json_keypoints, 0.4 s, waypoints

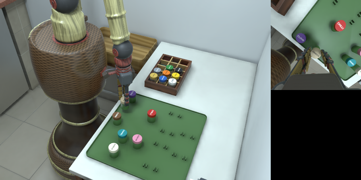R 395 -167 829, 1 0 -100, 66 -75 1, 39. Camera 763 -1010 1702, -26 70 -66, 94 35 0
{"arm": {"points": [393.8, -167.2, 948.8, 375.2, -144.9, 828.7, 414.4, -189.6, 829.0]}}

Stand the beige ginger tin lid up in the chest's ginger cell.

{"arm": {"points": [405.1, -112.8, 1005.9, 387.3, -91.5, 885.9, 424.0, -133.4, 885.9]}}
